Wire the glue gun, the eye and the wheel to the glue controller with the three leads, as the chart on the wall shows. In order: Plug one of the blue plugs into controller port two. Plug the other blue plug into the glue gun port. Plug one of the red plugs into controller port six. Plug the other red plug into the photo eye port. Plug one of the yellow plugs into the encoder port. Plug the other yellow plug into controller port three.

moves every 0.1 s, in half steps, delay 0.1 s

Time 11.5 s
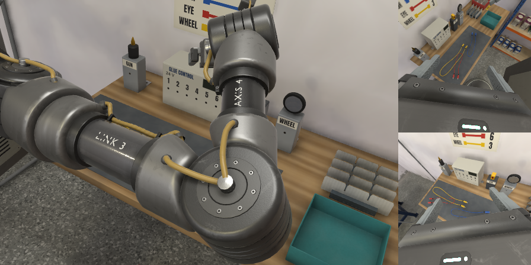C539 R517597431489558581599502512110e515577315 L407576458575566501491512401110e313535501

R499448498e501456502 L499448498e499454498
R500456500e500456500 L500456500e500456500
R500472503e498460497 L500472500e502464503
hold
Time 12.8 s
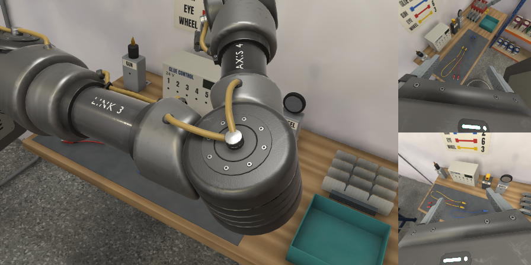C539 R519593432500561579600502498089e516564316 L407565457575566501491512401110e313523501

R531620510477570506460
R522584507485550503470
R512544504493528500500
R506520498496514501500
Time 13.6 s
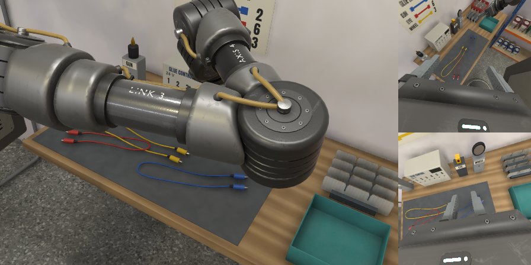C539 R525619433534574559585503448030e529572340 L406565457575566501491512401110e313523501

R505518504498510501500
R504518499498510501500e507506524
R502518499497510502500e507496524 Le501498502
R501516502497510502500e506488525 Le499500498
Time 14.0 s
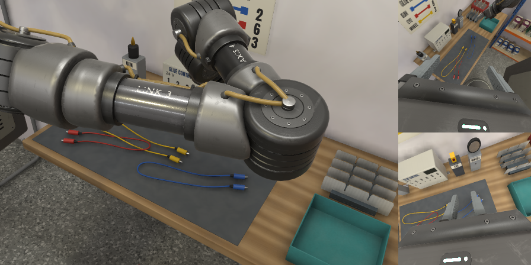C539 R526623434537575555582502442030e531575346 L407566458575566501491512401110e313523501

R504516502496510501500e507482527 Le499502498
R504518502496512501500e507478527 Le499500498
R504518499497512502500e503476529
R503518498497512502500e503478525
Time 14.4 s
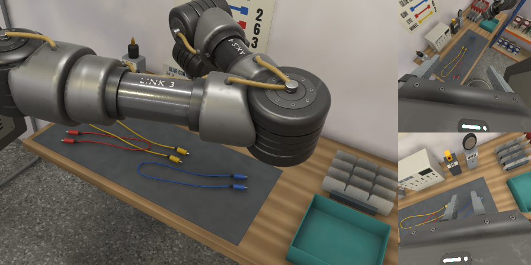C539 R527626434540577550577502436030e532572350 L407565458575566501491512401110e313523501

R507538500493522505500e508476553
R516580501488548511500e512464611
R521618505485570518500e507468654
R524632510487580519500e498494655 L500502507
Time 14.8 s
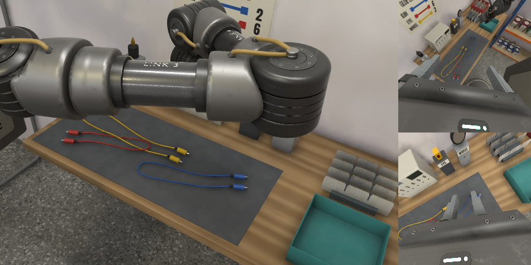C539 R528636434545581539563502422030e534567363 L406565457575566502491512401110e313523501

R520634508489578522500e492526628
R516628506493574522500e489542596
R514614502497562519500e489546571
R512596504500544514500
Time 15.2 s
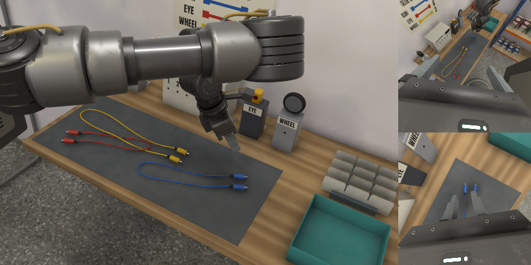C539 R533663436544589506513500401030e533570390 L406566458575566501491512401110e313523501

R510572508501528509500
R506544508
R502520506
R501506502500500500500
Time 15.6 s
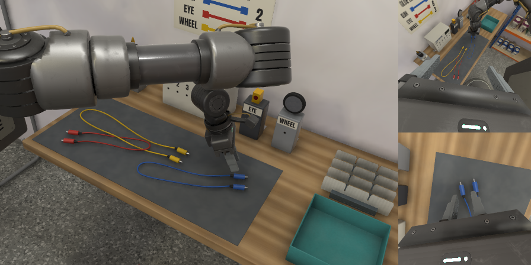C539 R535679437538592496489500401030e531578398 L407565458575566501491512401110e313523501

hold
hold
hold
R502514503
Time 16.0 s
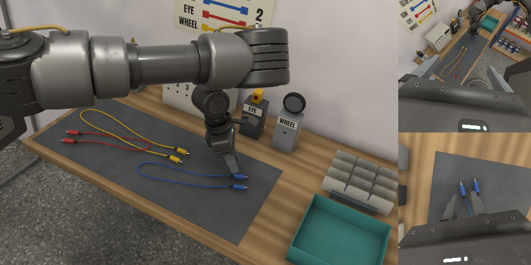C539 R536680438538592496489500401030e531579398 L407565458575566501491512401110e313523501

R506532505
R512546504
R515550504501498502500
R514538502
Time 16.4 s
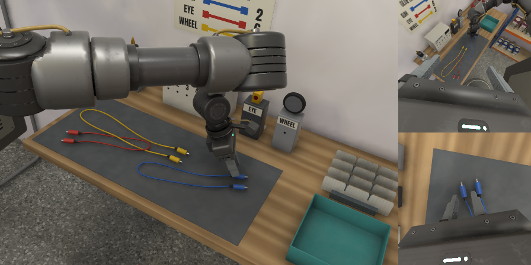C539 R537686438538592496489500401030e530582399 L406565458575566501491512401110e313523501

R508522501
hold
hold
hold
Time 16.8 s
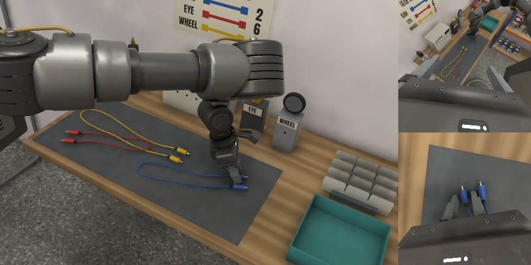C539 R539691439537593496490500401030e530585400 L407565458575566501491512401110e313523501

R499500498500500500470
hold
hold
hold
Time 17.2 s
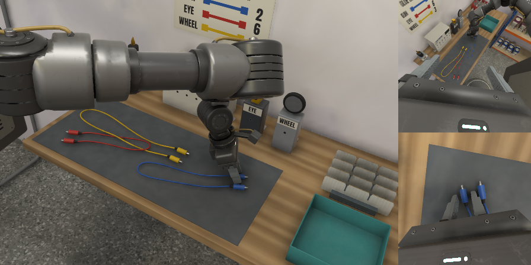C539 R539691439537593497490500400025e530585400 L407565458575566501491512401110e313523501

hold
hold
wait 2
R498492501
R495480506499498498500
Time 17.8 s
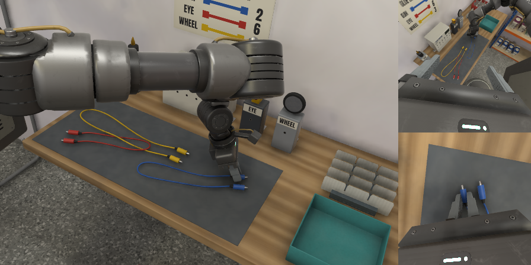C539 R539691439537593497490500400013e530585400 L407565458575566501491512401110e313523501

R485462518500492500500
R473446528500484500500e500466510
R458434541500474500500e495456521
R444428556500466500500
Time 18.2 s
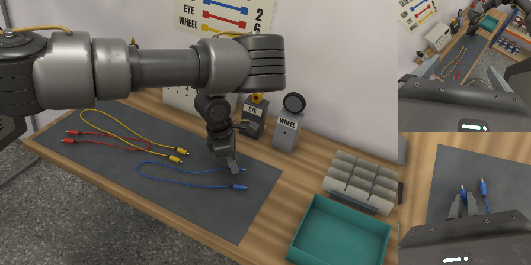C539 R536684442538593499496500400014e530581400 L407565458575566501491512401110e313523501

R433442569500462500500
R425458577500458500500
R418478582497454500500
R414490587500452500500
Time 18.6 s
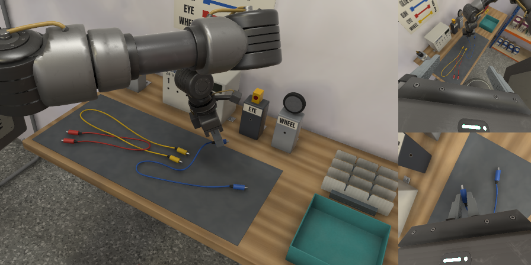C539 R523672455537593509523500403013e527574409 L406565458575566501491512401110e313523501

R411498589500450500500e460496572
R411498586501452502500
R411496586501452502500
R410496587501450502500
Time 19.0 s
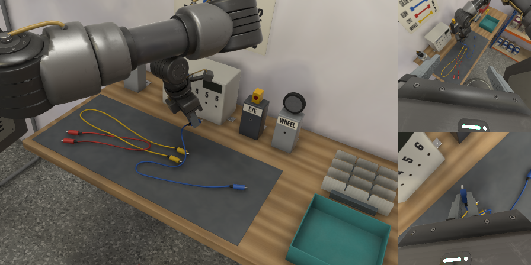C539 R507671471533592519551500414013e519573424 L407566458575566501491512401110e313524501

R414502587500452500500
R423506585500456500500e454506556
R445512578500464500500e460506547
R469518571501474502500
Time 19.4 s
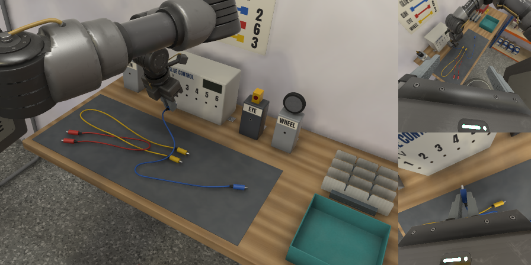C539 R489671489524593529577500436013e510575436 L407565458575566501491512401110e313524501

R495522555501486502500
R511520544
R515512529
R511504516
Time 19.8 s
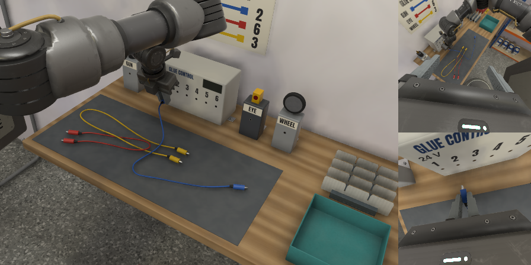C539 R484675503519593532586500450013e504578441 L406565458575566501491512401110e313523501

R505500507
R501500502
hold
hold
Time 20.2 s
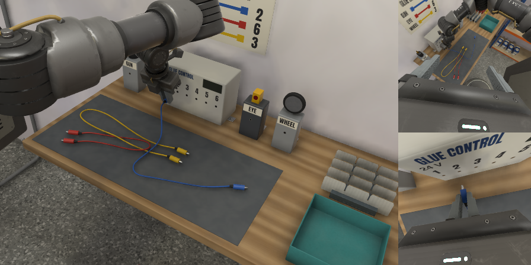C539 R486676506519593532586500449013e504578442 L406565458575566501491512401110e313523501

R505500507
R510500515
R513500522500498500500
R516500526
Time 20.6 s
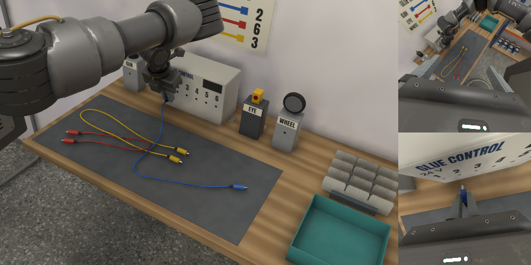C539 R487676508519593532586500449013e503579442 L407565458575566501491512401110e313523501

R516500526
R514500524
R513498522
R512498521
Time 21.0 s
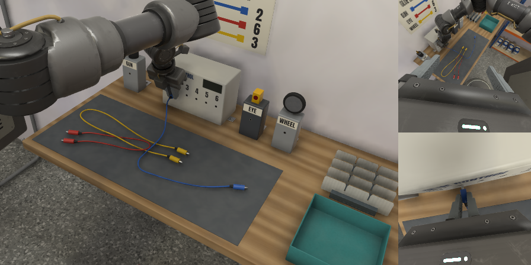C539 R490676513518593532587500450013e501579444 L406565458575566501491512401110e313523501

R512498521
R513500522
hold
hold
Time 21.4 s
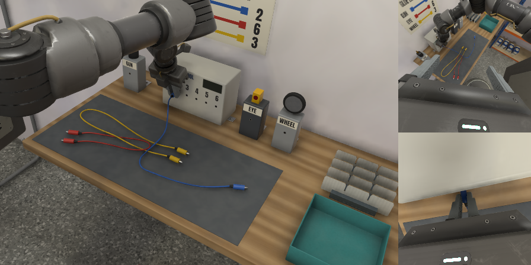C539 R491676514518593531587500450013e500580445 L406565457575566501491512401110e313523501

hold
hold
R508500511
R505498507
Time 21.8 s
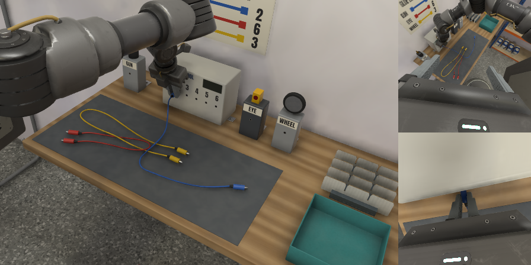C539 R491676514518593531587500450013e500580445 L406565457575566501491512401110e313523501

R501498502
R498498497
hold
R498498497
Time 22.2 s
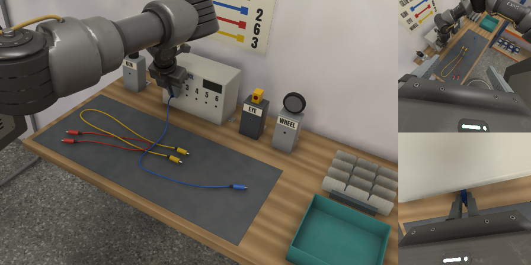C539 R491676514518593532587500450013e501580444 L407566458575566501491512401110e313523501

hold
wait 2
R499498498
hold
hold
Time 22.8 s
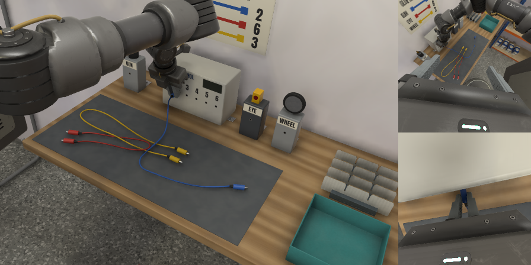C539 R491676514519593533587500450013e501580444 L407565458575566501491512401110e313523501

hold
R499498498500500500513
hold
hold
hold
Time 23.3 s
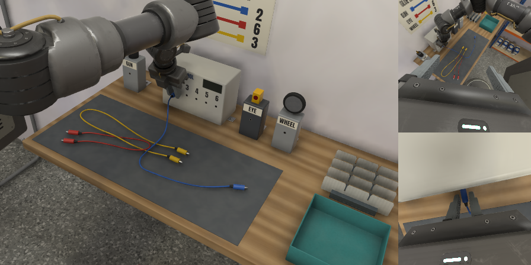C539 R491676514518593533587500450026e501580444 L407565458575566501491512401110e313523501

hold
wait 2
R498492494
R496482488
R500472478500504500500
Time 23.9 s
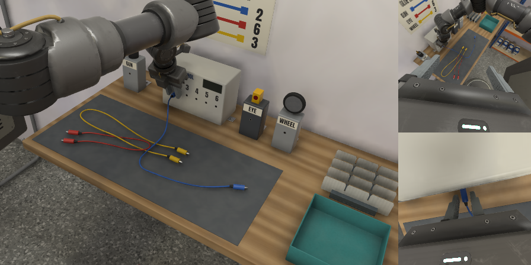C539 R491675514519593533587500450026e501579444 L407565458575566501491512401110e313523501

R508470465500510500504
R522472443500520500500
R534480423500530500500
R548492405500538500500
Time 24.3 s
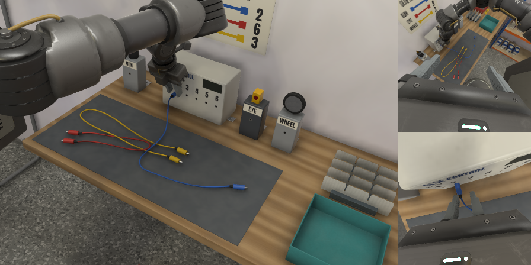C539 R492670507521593531583500444026e506575439 L406565458575566501491512401110e313523501

R559502396500542500500
R561508389499546498500e544498445 Le498500501
R561510389499546498500e540498445
R559508393499546498500e539500444 Le499498498
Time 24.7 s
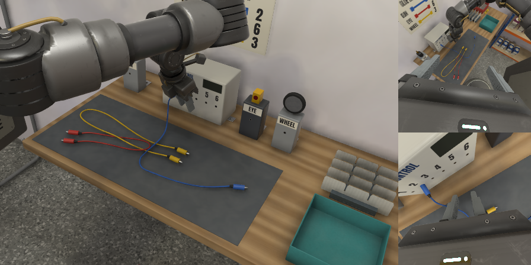C539 R502669488528592526566501425030e516574428 L407565458575566501491512401110e313523501

R561508392500546500500e541502440
R560508390500546500500
R561508389499546498500
R560510387497546500500
